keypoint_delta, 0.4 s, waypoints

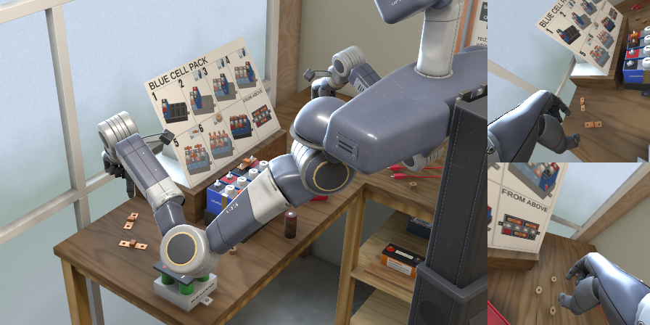R 236 912 1780, 0 100 1, -34 -1 94, 16, tips 15 25 124, 16 69 125, 7 43 74, -10 40 66, -21 39 60. L -257 875 1320, 0 100 0, 21 0 -98, 23, tips 15 -20 124, 15 -74 125, 7 -44 75, -10 -40 66, -21 -39 60. Base. Camera 1085, 1 52 85, 100 -1 0

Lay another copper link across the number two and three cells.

R500500500t500500500i500500500m500500500r500500500l500500500 L489590531489501507511500494t500493499i501509499m500500499r500500500l499500499 B500500500
